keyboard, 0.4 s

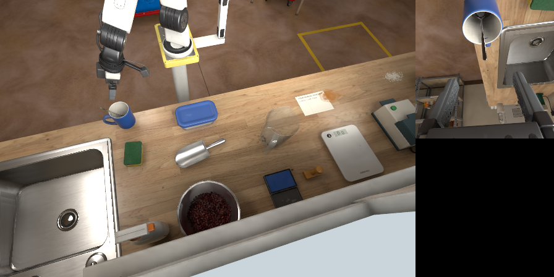R -315 547 435, -40 91 -14, 30 -2 -95, 68. Camera 768, 2 91 41, 100 -2 0

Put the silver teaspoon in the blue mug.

> d1 r9
